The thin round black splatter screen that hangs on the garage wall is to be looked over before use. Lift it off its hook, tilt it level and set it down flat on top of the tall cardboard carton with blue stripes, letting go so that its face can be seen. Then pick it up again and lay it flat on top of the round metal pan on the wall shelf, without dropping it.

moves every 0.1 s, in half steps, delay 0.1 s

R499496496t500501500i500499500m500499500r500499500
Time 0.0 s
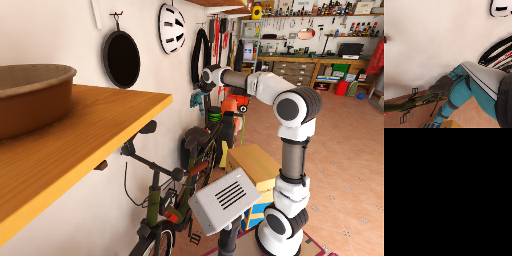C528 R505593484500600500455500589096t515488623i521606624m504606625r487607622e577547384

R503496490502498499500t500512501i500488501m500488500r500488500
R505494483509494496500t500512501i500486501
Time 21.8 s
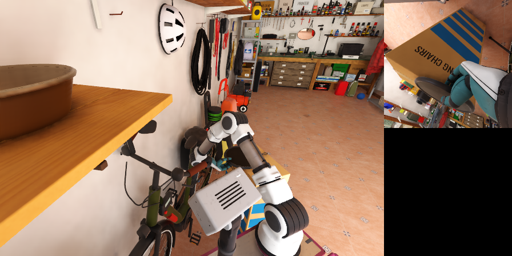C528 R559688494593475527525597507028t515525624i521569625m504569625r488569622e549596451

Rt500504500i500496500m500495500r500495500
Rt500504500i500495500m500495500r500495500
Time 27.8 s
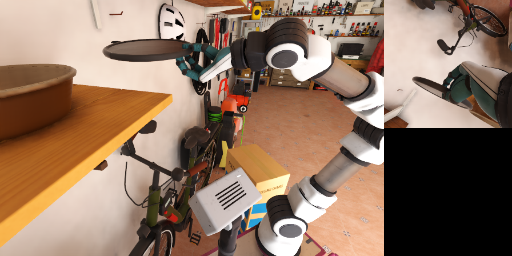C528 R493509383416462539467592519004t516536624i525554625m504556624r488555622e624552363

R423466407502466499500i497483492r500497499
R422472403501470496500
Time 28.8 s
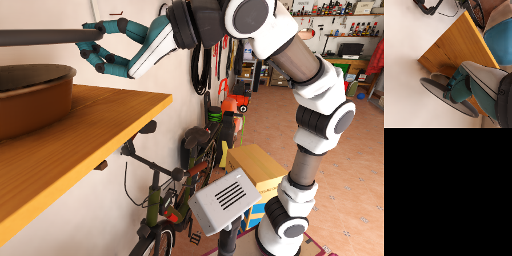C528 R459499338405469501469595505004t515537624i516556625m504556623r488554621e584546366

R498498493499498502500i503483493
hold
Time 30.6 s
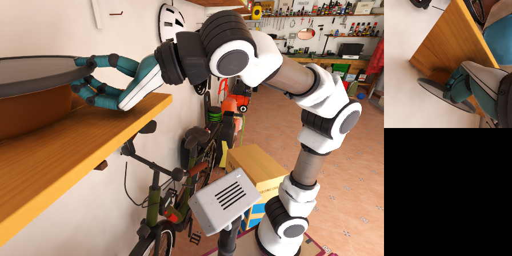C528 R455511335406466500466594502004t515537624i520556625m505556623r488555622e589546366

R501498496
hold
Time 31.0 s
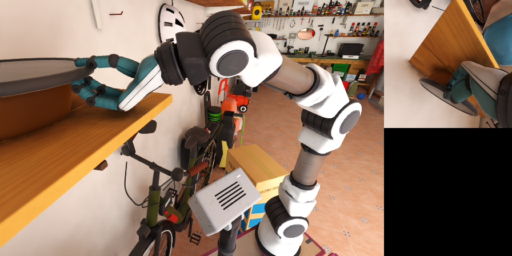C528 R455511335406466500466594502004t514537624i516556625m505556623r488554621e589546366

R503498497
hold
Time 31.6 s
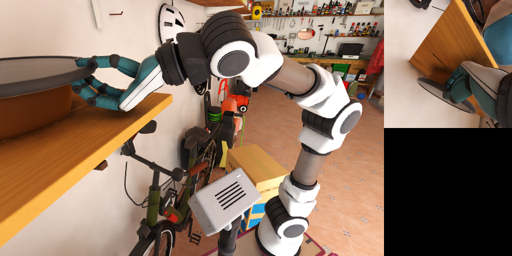C528 R455511335406466500466594502004t515537624i521556625m505556624r488555622e589546366

Rt499500500i499500500m500500501r500500501
Rt500498500i500502500m500502500r500502500
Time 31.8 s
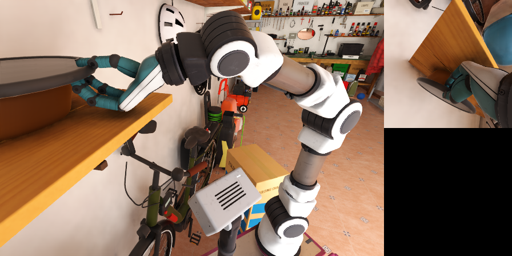C528 R455511335406466500466594502004t515537624i521556626m505556624r488555622e589546366

Rt500497500i500504500m500505500r500504500
Rt500490499i500510499m500508499r500514500
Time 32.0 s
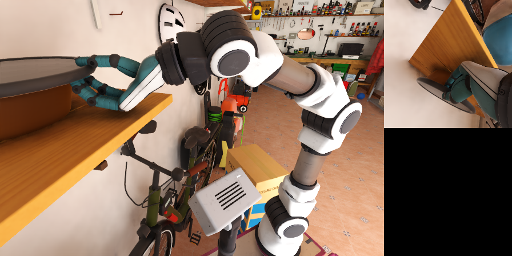C528 R455511335406466500466594502007t515535624i521557626m505557624r488556622e589546366

Rt500490500i500513499m500511501r500512500
Rt500493500i500509500m499506501
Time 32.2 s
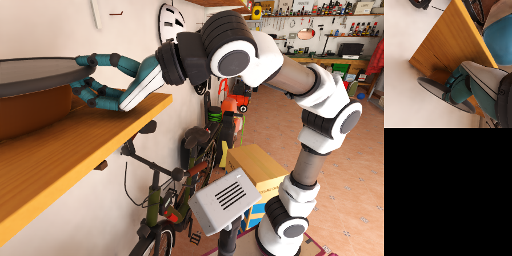C528 R455511335406466500466594502014t515532624i521561625m505561624r487561622e589546366

Ri500503500m499503501
R509498498
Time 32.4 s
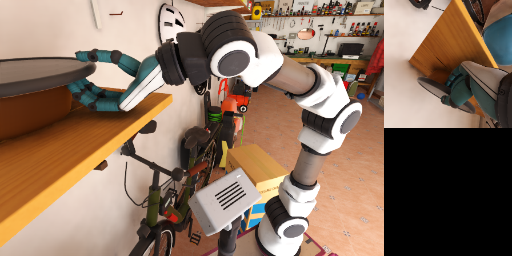C528 R455511335406466500466594502028t515526624i521569625m505568625r488569622e589546366

R526498503
R543498509i500499500
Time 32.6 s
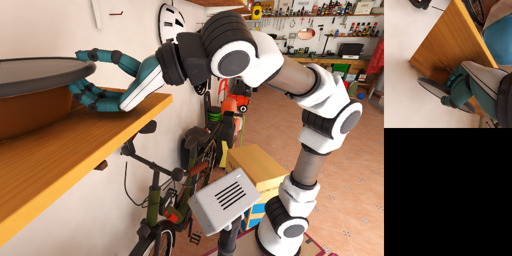C528 R455511335406466500466594502029t515525624i521569625m504568625r488569622e590546366

R555496512
R543490516
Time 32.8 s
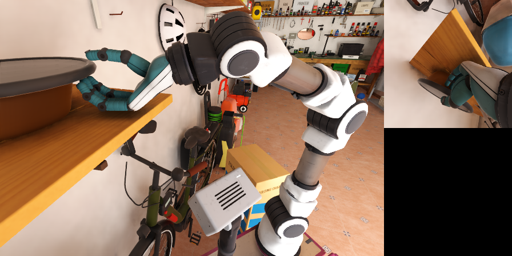C528 R460511336406466500466594502028t515525624i521569625m504568625r488569622e594546367

R520476518
R498472516
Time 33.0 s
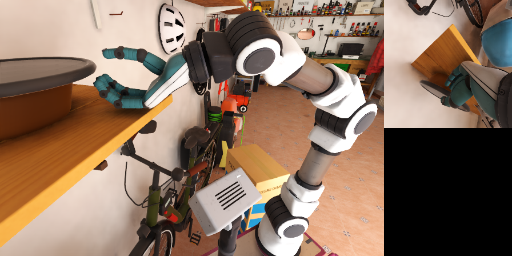C528 R465511338406466500466594502028t515525624i521568625m504568625r488569622e600546367

R487478509
R478488498
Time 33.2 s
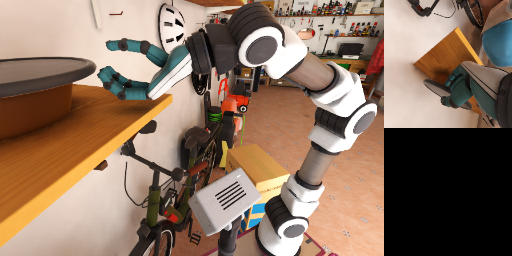C528 R465508341406466500466594502028t515525624i521568625m504568625r488569622e599546367

R465494491
R460498487
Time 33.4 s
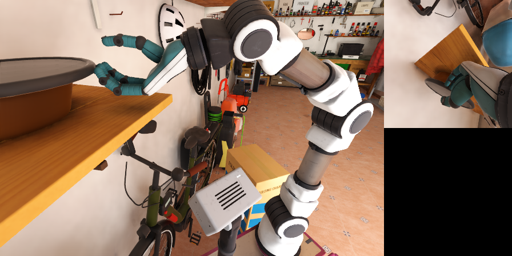C528 R463506341406466500466594501028t515525624i521568625m504568625r488569622e596546367

R466500487
R478498490
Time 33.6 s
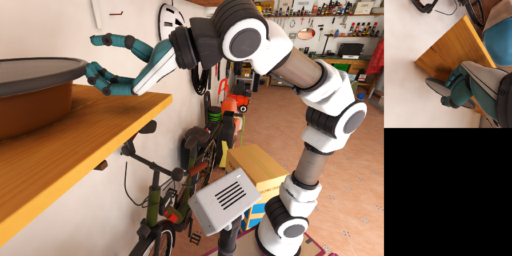C528 R459506340406466500466594501028t515525624i521568625m504568625r488569622e591546367

R487496495
R499498498
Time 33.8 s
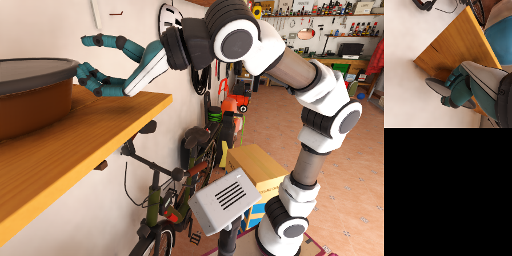C528 R456506339406466500466594502028t515525624i521568625m504568625r488569622e589546366

R513498499
R530496504
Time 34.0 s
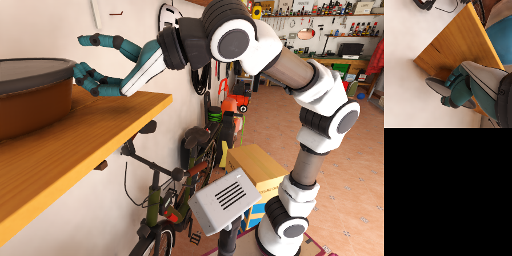C528 R455506339406466500466594502028t515525624i521568625m504568625r488569622e588546366

R549490511
R566480515
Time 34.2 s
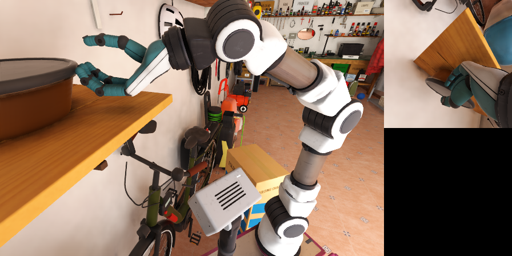C528 R458506340406466500466594501028t515525624i521568625m504568625r488569622e591546367

R580474517
R586472518
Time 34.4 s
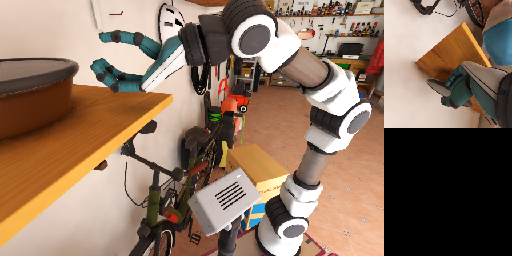C528 R465504342406466500466594502028t515525624i521568625m504568625r488569622e597546367

R582472517e554508516
R567474513
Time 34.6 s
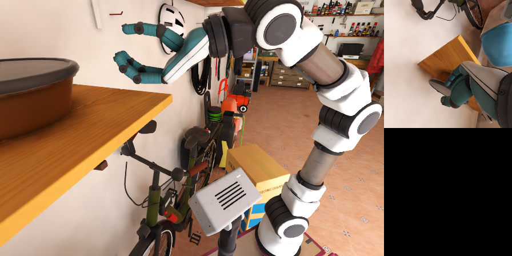C528 R475502344406466500466594502028t515525624i521568625m504568625r488569622e604547368

R549480511
R528488503
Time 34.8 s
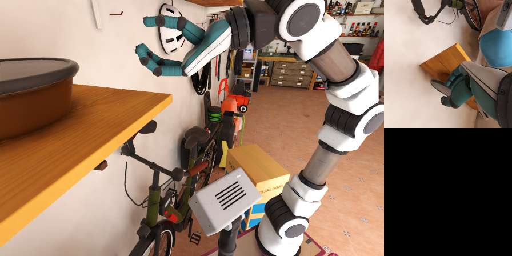C528 R483499346406466500466594501028t515525624i521568625m504568625r488569622e609548370

hold
hold
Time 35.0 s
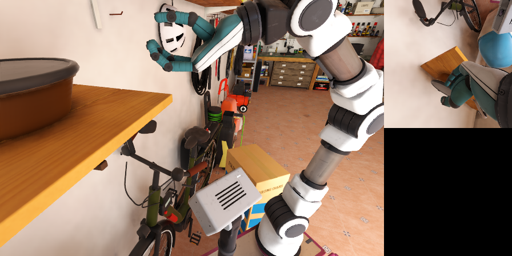C528 R486498347406466500466594501028t515525624i521568625m504568625r488569622e611549371

hold
hold
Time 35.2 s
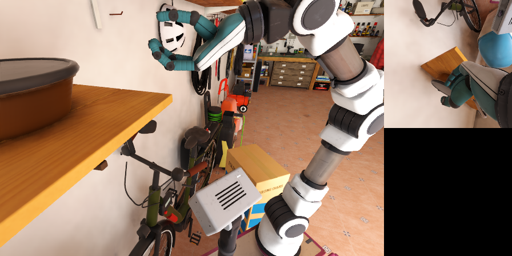C528 R486498347406466500466594501028t515525624i521568625m504568625r488569622e612549371

hold
hold
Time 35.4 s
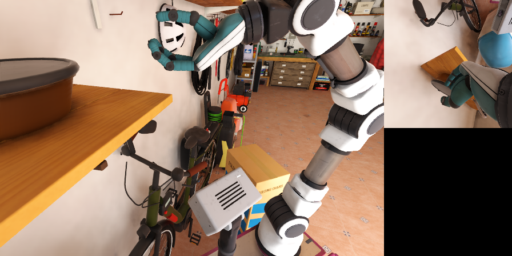C528 R486498347406466500466594501028t515525624i521568625m504568625r488569622e612549371

hold
hold
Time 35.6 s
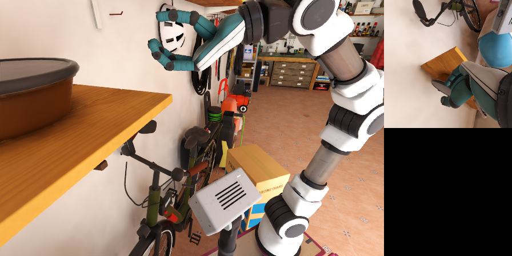C528 R486498347406466500466594502028t515525624i521568625m504568625r488569622e611549371

hold
hold
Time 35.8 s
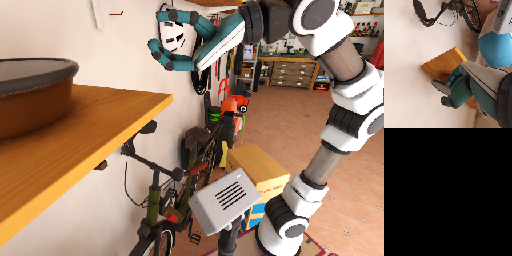C528 R486498347406466500466594502028t515525624i521568625m504568625r488569622e611549371

hold
hold
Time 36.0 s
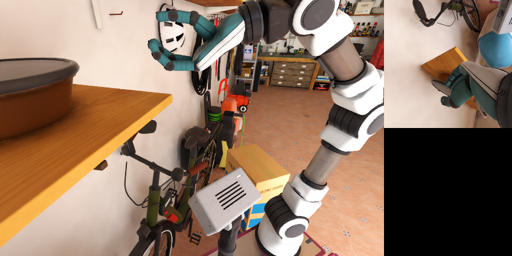C528 R486498347406466500466594502028t515525624i521568625m504568625r488569622e611549371

done
